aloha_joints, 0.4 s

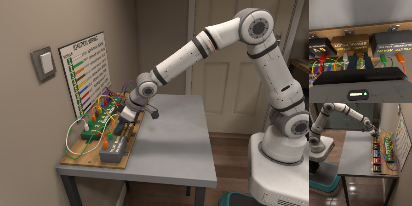R joints -23 27 98 -13 22 19, 677 247 910, 54 14 -83, -26 97 0, 22. Torso joints 364. Base. Camera 279 785 1350, 36 -81 -46, -92 -39 -4
[-0.409, 0.468, 1.705, -0.230, 0.387, 0.336, 0.20, 0.364, 0.000, 0.000, 0.000]

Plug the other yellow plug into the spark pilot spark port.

[-0.418, 0.353, 1.746, -0.194, 0.478, 0.304, 0.54, 0.364, 0.000, 0.000, 0.000]
